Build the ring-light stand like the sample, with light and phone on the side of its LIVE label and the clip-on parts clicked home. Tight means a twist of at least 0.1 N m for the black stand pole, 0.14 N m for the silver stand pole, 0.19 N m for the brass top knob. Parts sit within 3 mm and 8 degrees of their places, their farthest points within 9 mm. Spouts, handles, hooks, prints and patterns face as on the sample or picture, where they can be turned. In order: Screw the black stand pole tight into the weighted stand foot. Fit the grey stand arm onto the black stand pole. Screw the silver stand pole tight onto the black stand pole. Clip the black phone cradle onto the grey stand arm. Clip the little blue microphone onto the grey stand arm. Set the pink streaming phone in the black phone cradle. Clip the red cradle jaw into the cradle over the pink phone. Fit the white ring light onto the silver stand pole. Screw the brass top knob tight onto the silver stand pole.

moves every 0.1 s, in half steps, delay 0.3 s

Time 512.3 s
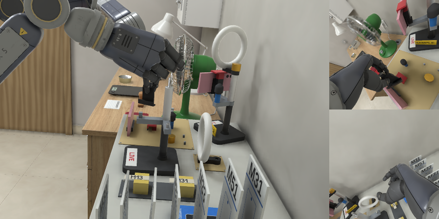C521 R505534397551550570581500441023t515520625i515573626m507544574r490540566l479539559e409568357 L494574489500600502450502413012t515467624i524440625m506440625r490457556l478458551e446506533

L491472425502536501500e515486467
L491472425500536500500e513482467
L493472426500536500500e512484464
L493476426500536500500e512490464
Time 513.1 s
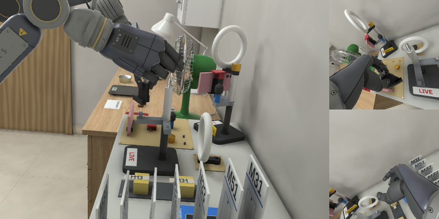C521 R504534397551550570581500441023t515520625i515573626m507544574r490540566l479539559e409568357 L492562456501600503412502453012t515467624i524440625m506440625r490457556l478458551e451500518

L494494446500536500500
L495500457500534500500t504476491m500512494
L495504474500524500500
L496506488500516500500e501502498
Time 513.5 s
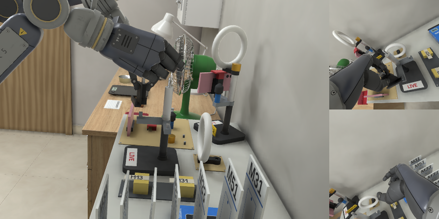C521 R504534397551550570581500441023t515520625i515573626m507544574r490540566l479539559e409568357 L491560442501600503402502479012t515467624i524440625m506440625r490457556l478458551e453500513

L497504497
hold
hold
hold
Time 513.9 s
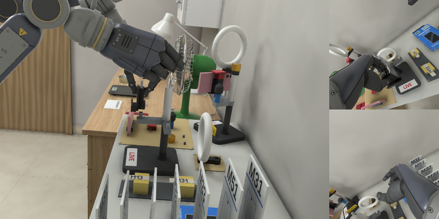C521 R505534397551550570581500441023t515520625i515573626m507544574r490540566l479539559e409568357 L490561438501600504400501492012t516467624i524440625m507440624r490457556l478458551e453501512

hold
L499500502
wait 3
L497500501
L497504503500502500500
L497506503
L497508503501502503500
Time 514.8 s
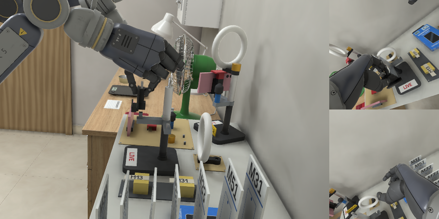C521 R505534397551550570581500441023t515520625i515573626m507544574r490540566l479539559e409568357 L490561439501600503400501492012t516467624i524440625m507440624r490457556l478458551e453501513

L497508501
L497508501
L497508501
L497510501
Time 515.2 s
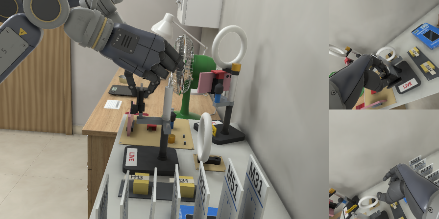C521 R505534397551550570581500441023t515520625i515573626m507544574r490540566l479539559e409568357 L490563439500600504400500493012t516467624i524440625m507440624r490457556l478458551e453502513

L498510499
L498510499
L497508501
L497506501
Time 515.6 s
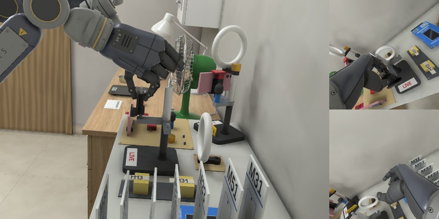C521 R504534397551550570581500441023t515520625i515573626m507544574r490540566l479539559e409568357 L490566439500600504400500493012t516467624i524440625m507440624r490457556l478458551e454503513

L497504501
L497504501
hold
hold
